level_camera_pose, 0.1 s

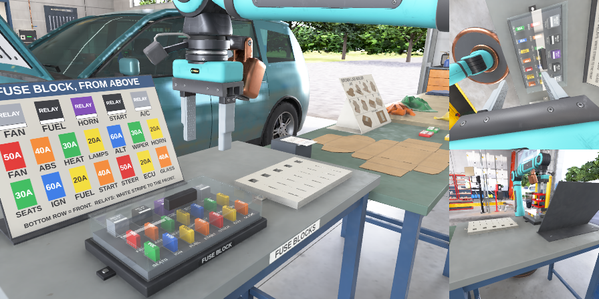R -27 143 554, 0 100 0, -73 0 68, 70. Camera 354, 0 28 96, 100 -1 0
R493536389500600500427500568070

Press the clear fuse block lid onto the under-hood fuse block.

R494536388500600500427500568070
